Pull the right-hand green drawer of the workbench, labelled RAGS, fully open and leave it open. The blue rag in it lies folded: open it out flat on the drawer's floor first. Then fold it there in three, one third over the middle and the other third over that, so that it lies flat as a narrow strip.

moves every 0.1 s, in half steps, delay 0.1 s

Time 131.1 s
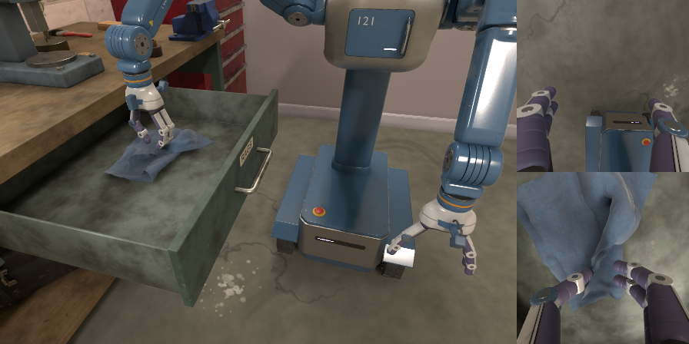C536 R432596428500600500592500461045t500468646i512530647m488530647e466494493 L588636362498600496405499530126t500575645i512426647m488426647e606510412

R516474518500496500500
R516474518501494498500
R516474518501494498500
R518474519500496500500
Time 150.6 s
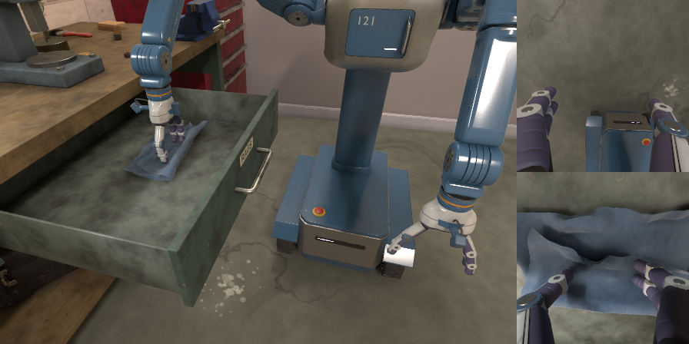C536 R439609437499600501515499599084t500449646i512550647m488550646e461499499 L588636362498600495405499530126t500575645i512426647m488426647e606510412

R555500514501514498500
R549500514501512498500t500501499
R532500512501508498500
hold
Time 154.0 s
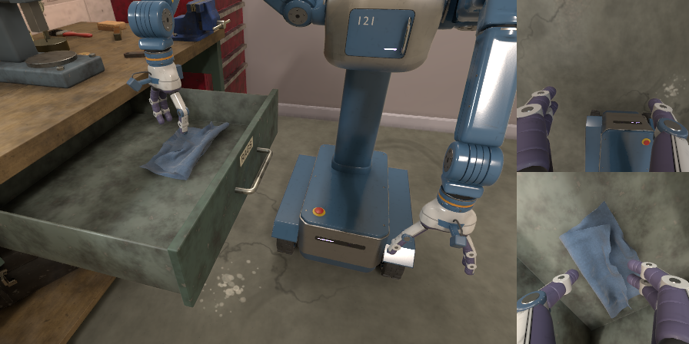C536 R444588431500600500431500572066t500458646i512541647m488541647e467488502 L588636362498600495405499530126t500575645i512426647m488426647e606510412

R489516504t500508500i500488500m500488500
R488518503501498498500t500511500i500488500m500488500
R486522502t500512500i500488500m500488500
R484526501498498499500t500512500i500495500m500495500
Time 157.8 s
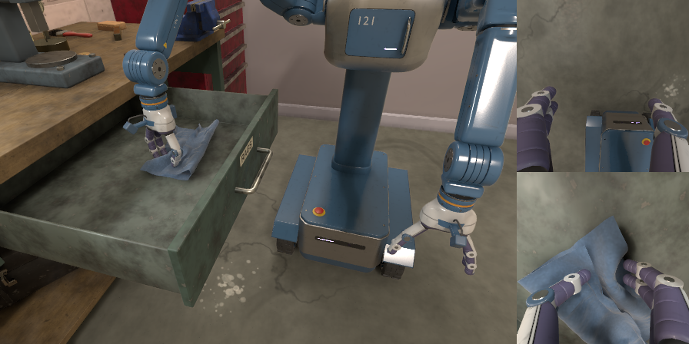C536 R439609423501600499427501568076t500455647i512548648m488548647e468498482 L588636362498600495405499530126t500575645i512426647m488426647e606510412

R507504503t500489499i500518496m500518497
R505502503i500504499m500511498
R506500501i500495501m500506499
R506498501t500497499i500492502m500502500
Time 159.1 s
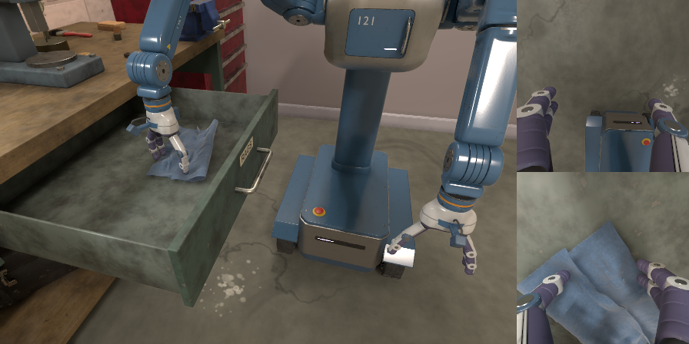C536 R441609421501600500427501568094t500444645i512554647m488556646e470497480 L588636362498600495405499530126t500575645i512426647m488426647e606510412

R512438523500502500500i500502499m500501500
R518432533
R524430539502500501500
R523440541i500501500
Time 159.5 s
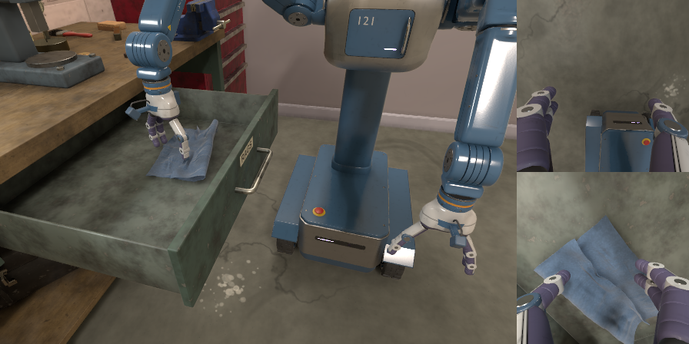C536 R444597424501600499427501568093t500444645i512554646m488554647e469489492 L588636362498600496405499530126t500575645i512426647m488426647e606510412

R519452535
R512470526
hold
hold
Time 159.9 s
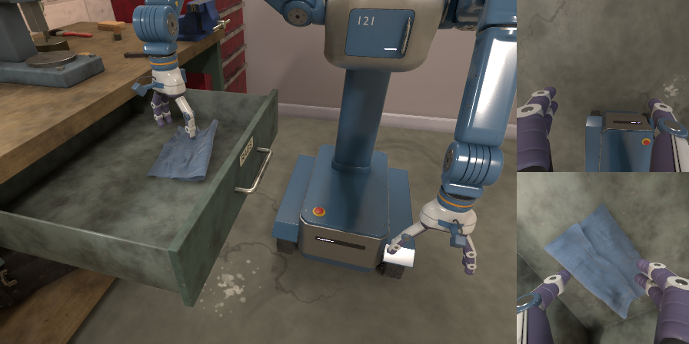C536 R447589429500600499427501568093t500444645i512555646m488555647e468487499 L588636362498600495405499530126t500575645i512426647m488426647e606510412

hold
R500498509t500502500i500499500m500499500
R501502516500494500500t500513500i500488500m500488500
R503508523500488500500
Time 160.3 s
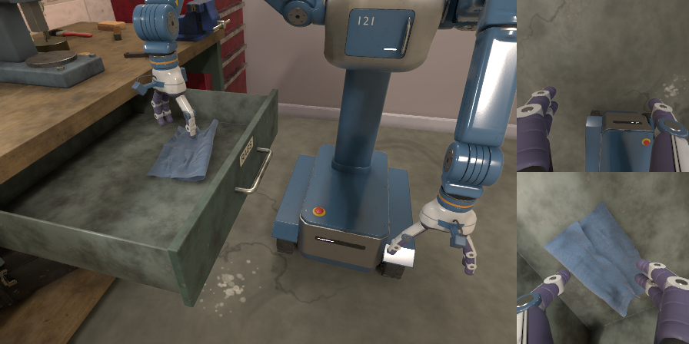C536 R447589429500600500427501568093t500444645i512555647m488554647e468487499 L588636362498600495405499530126t500575645i512426647m488426647e606510412

R501512527500482500500i500488500m500488500
R502512529501480498500t500504500i500488500m500488500
R503512532501480498500t500503500i500488500m500488500
R502514534501478498500t500505500i500488500m500488500
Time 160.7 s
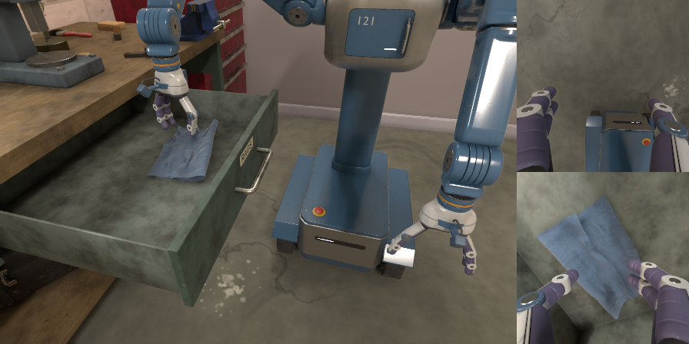C536 R447591433501600500418501558064t500457645i512538647m488538647e465490505 L588636362498600495405499530126t500575645i512426647m488426647e606510412

R501516536500476500500t500511500i500488500m500488500
R501514536500478500500t500512500i500488500m500488500
R503514537501478498500t500512500i500495500m500495500
R501514536501476498500t500511500i500495500m500496500
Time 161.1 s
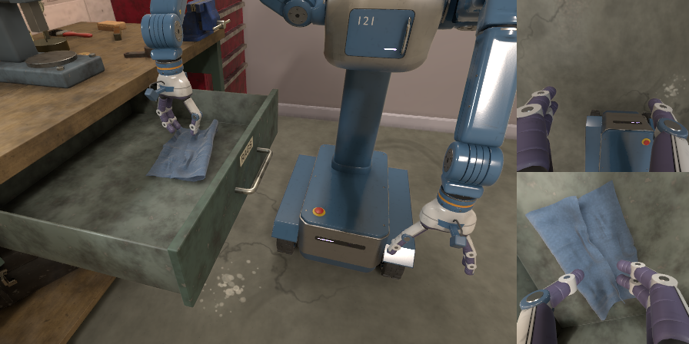C536 R448595437501600499411501545042t500466645i512526647m488525647e462494510 L588636362498600495405499530126t500575645i512426647m488426647e606510412

R501516536501476498500t500507498i500493498m500493498
R503516537501476498500t500503500i500498500m500498500
R502514538500478500500t500508498i500494498m500493498
R504512539502478501500t500517494i500488496m500488496
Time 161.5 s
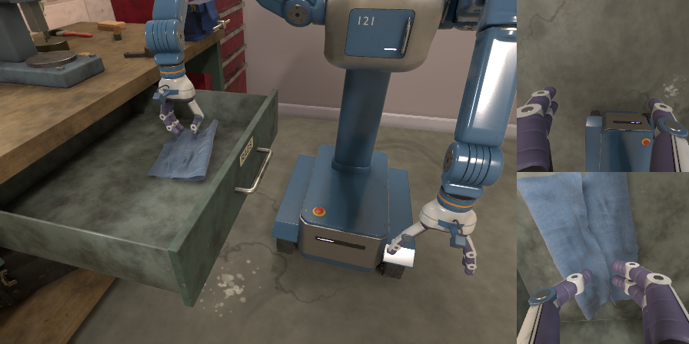C536 R448598442503600500404502529026t500477644i512520646m488519646e458500516 L588636362498600496405499530126t500575645i512426647m488426647e606510412

R502512538503478499500t500501500i500499500m500499500
R503512537501480498500t500494503i500506502m500506502
R504510535501482498500
R502508534501486498500
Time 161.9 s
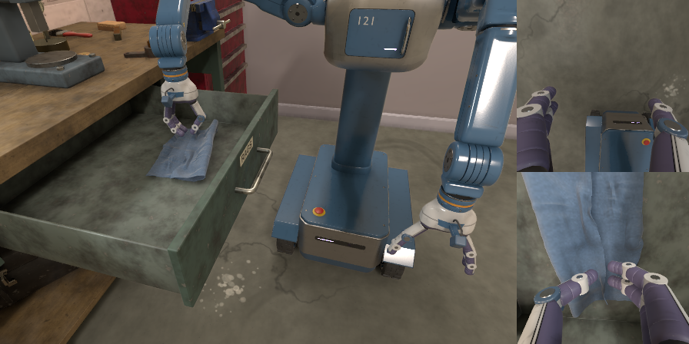C536 R448602447502600500401502514017t500482644i512516645m488516645e455509523 L588636362498600496405499530126t500575645i512426647m488426647e606510412

R501514527501492498500
R501522522
R502526519
R503524517m500501500
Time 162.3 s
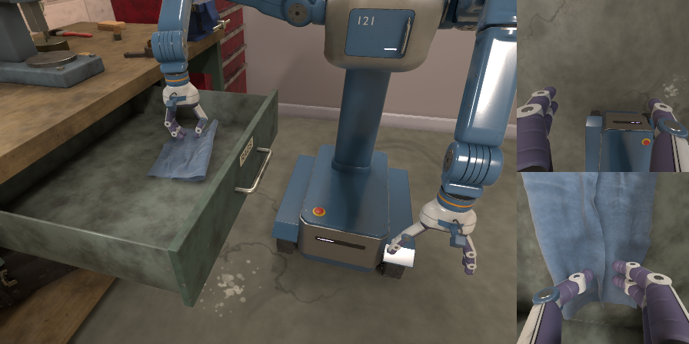C536 R448607449503600501400503507025t500478645i512521646m488520646e454513525 L588636362498600495405499530126t500575645i512426647m488426647e606510412

R501512516
hold
R501498518500500500500
Ri500501501
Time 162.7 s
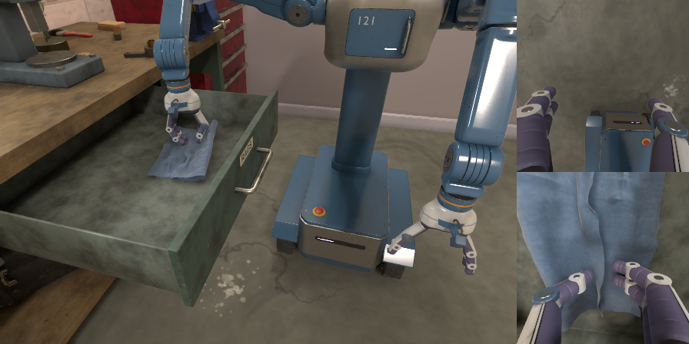C536 R448609449503600501400503507025t500478645i512520646m488520646e454512523 L588636362498600495405499530126t500575645i512426647m488426647e606510412

hold
R503498517t500493500i500508501m500508501
R504498515t500480500i500522501m500522501
R507498514t500478499i500524500m500524500
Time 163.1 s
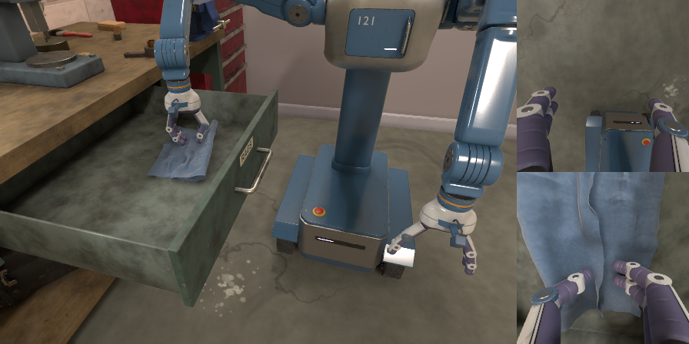C536 R448609449503600501400502507031t500474646i512523646m488523646e454512523 L588636362498600495405499530126t500575645i512426647m488426647e606510412

R507500514t500485499i500522499m500522499
R509500515t500497500i500515499m500515499
R509500515i500505500m500505500
R509498515t500511499i500489500m500489500
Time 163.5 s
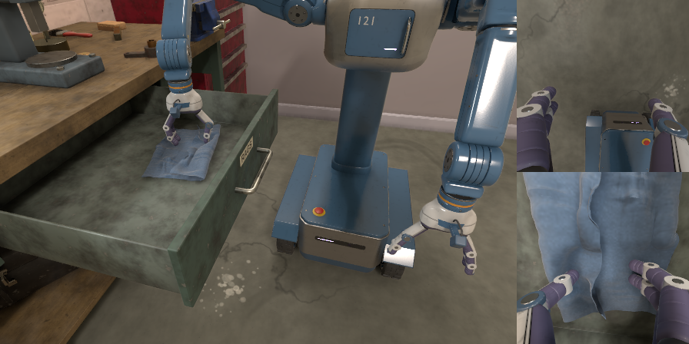C536 R449609448502600501400502507071t500458645i512546646m488546646e454511522 L588636362498600495405499530126t500575645i512426647m488426647e606510412

R507498514501500498500t500522496i500477498m500477498
R509498513t500532491i500469495m500469495
R509498513i500476496m500476496
R508496512500500500500t500512497i500486498m500486498
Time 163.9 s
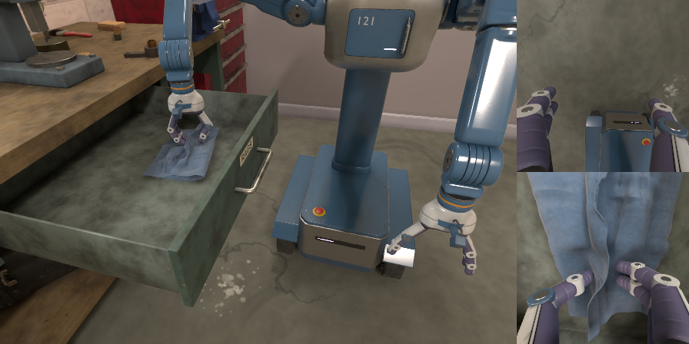C536 R451610448502600501400502507012t500488638i512518642m488518642e455509520 L588636362498600495405499530126t500575645i512426647m488426647e606510412

R508494512t500499503i500495501m500496501
R508494512t500495506i500500503m500500503
Rt500494505i500502503m500502503
hold
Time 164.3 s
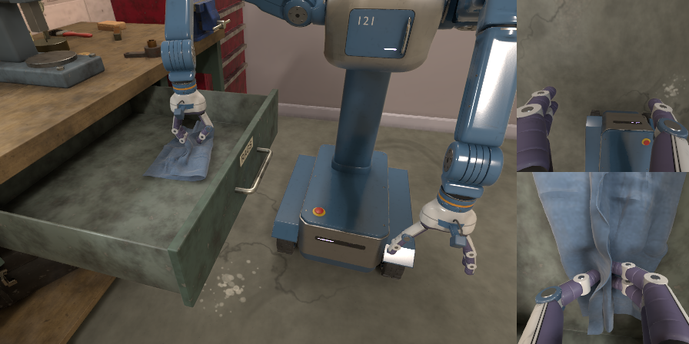C536 R452610447502600501400501507010t500487642i512514644m488514644e455508519 L588636362498600495405499530126t500575645i512426647m488426647e606510412

hold
Rt500498501m500500501
Ri500501501m500501501
Rt500498501
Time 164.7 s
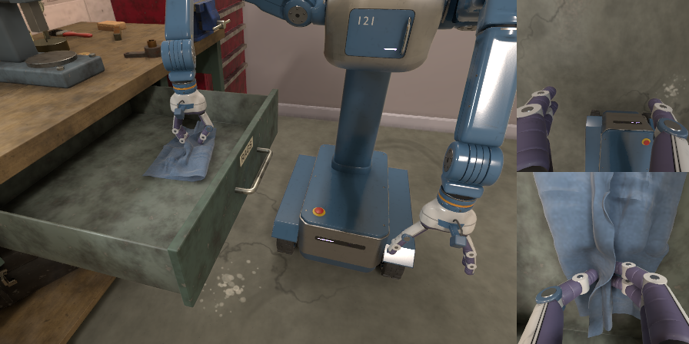C536 R452609447502600501400502507014t500484644i512515645m488515646e455507519 L588636362498600495405499530126t500575645i512426647m488426647e606510412

Rt500498501
R501494516t500498501i500501501
R501480516500502500500t500491502i500509502m500509502
R502462514500504500500t500476502i500524502m500524502
R503450508500514500500t500467501i500534501m500534501
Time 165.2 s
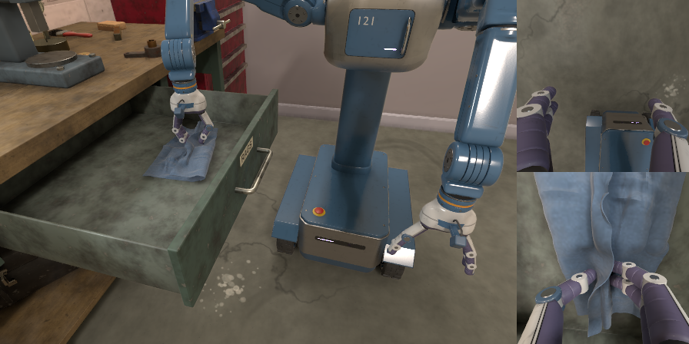C536 R452608447502600501400502507019t500481645i512517647m488518646e455508520 L588636362498600496405499530126t500575645i512426647m488426647e606510412

R505450503500526500500t500472499i500529499m500528499
R506458496502534501500
R507468494503536499500
R508472493500536500500
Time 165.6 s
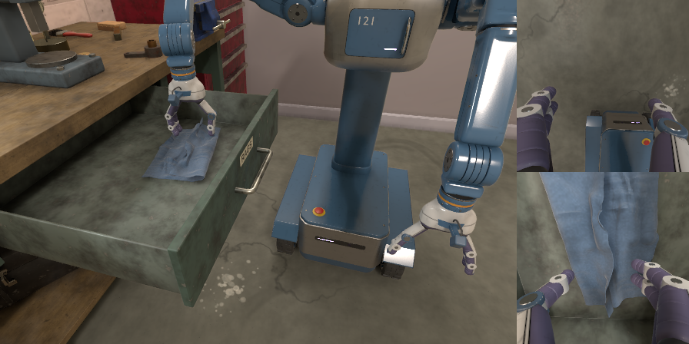C536 R453600445501600500403501523085t500448646i512550647m488550647e457503520 L588636362498600495405499530126t500575645i512426647m488426647e606510412

R508474493500536500500
R506472492500538500500
R506472492500536500500
R507472490500536500500
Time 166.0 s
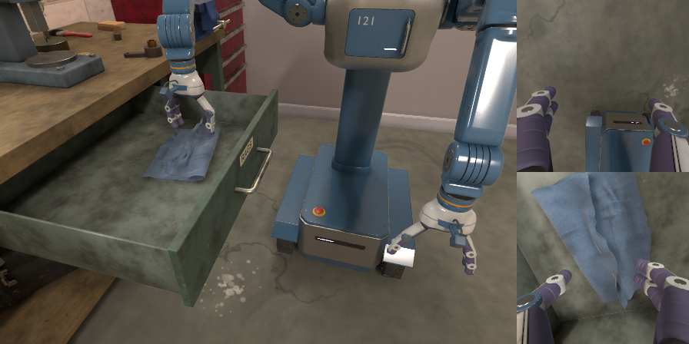C536 R454594441501600501412500547089t500446645i512553647m488552647e461495514 L588636362498600495405499530126t500575645i512426647m488426647e606510412

R506474492500536500500
R505478494500532500500
R504480495500526500500
R504488502500516500500
